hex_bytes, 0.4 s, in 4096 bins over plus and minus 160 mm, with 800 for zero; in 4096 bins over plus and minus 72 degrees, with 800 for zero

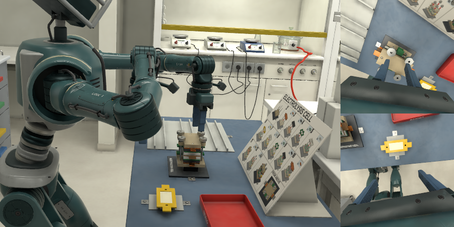R -61 403 1147, -1 100 0, 16 0 -99, 110. L 121 462 1413, -1 100 0, 31 0 -95, 42. Base. Camera 619, 2 29 96, 100 -5 0

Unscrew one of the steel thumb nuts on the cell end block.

7FC8028008008008000008549AB8E98008008009EE800800800
